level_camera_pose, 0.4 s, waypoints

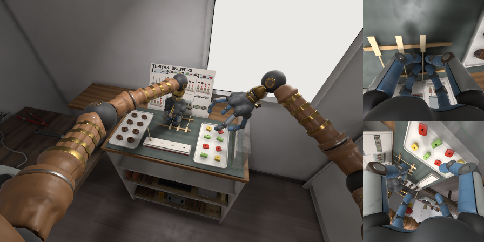R 192 568 580, -52 84 15, -40 -9 -91, 112, tips 0 -66 179, 66 0 179, 0 66 178, -66 0 178. L -56 728 740, -17 98 4, -85 -13 -52, 22, tips 0 20 179, 21 0 179, 0 -21 179, -21 0 179. Base. Head 7 45. Camera 760, 0 71 71, 100 0 0
R548642395448584515460491409112t500500500i500500500m500500500r500500500 L486682435483598504415487448022t500500500i500500500m500500500r500500500 B500500500 E500500

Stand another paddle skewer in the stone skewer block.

L486682435483598504415488448012t500495500i495499500m500505500r504500500
